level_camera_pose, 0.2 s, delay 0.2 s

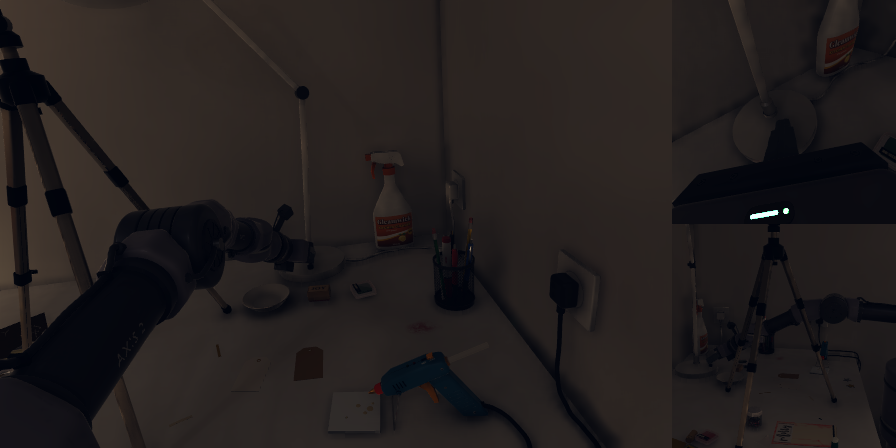R -122 428 934, 30 56 77, 93 0 -36, 0. Camera 480, -4 35 94, 99 12 0
R469607483530556577593500464000

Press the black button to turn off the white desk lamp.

R467593479531556577593500463039
